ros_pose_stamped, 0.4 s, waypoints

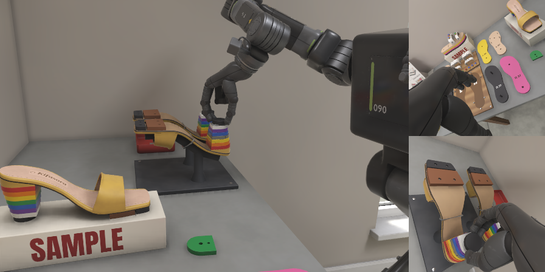R 405 -216 167, 2 -2 -100, 55 -83 2, 30, tips 15 23 125, 24 69 125, 7 69 126, -10 41 66, -21 39 59. L 326 266 315, 0 0 -100, -100 0 0, 96, tips 15 12 123, 21 -106 124, 4 -106 125, -13 -107 122, -28 -104 102. Base. Camera 708 535 343, -32 -91 -27, -94 33 1
right_pose: {position: {x: 0.4047, y: -0.2157, z: 0.1666}, orientation: {x: 0.957, y: 0.289, z: 0.007, w: 0.010}}
right_gripper: {position: 0.0305}
right_thumb: {thumb_x: 0.0148, thumb_y: 0.0234, thumb_z: 0.1247}
right_index: {index_x: 0.0242, index_y: 0.0687, index_z: 0.1253}
right_middle: {middle_x: 0.0066, middle_y: 0.0690, middle_z: 0.1262}
right_ring: {ring_x: -0.0097, ring_y: 0.0406, ring_z: 0.0660}
right_little: {little_x: -0.0214, little_y: 0.0388, little_z: 0.0592}
left_pose: {position: {x: 0.3258, y: 0.2657, z: 0.3146}, orientation: {x: 0.707, y: -0.707, z: -0.001, w: 0.001}}
left_gripper: {position: 0.0960}
left_thumb: {thumb_x: 0.0151, thumb_y: 0.0120, thumb_z: 0.1231}
left_index: {index_x: 0.0211, index_y: -0.1057, index_z: 0.1242}
left_middle: {middle_x: 0.0040, middle_y: -0.1062, middle_z: 0.1253}
left_ring: {ring_x: -0.0125, ring_y: -0.1069, ring_z: 0.1215}
left_little: {little_x: -0.0281, little_y: -0.1044, little_z: 0.1022}
base: {forward: 0.0000, left: 0.0000, turn_left: 0.000}

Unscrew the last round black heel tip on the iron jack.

right_pose: {position: {x: 0.4041, y: -0.2170, z: 0.1668}, orientation: {x: 0.841, y: 0.540, z: 0.007, w: 0.008}}
right_gripper: {position: 0.0143}
right_thumb: {thumb_x: 0.0160, thumb_y: 0.0331, thumb_z: 0.1227}
right_index: {index_x: 0.0232, index_y: 0.0645, index_z: 0.1247}
right_middle: {middle_x: 0.0066, middle_y: 0.0631, middle_z: 0.1241}
right_ring: {ring_x: -0.0097, ring_y: 0.0406, ring_z: 0.0640}
right_little: {little_x: -0.0214, little_y: 0.0398, little_z: 0.0572}
left_pose: {position: {x: 0.3254, y: 0.2652, z: 0.3150}, orientation: {x: 0.707, y: -0.707, z: 0.000, w: 0.001}}
base: {forward: -0.0001, left: 0.0000, turn_left: 0.000}
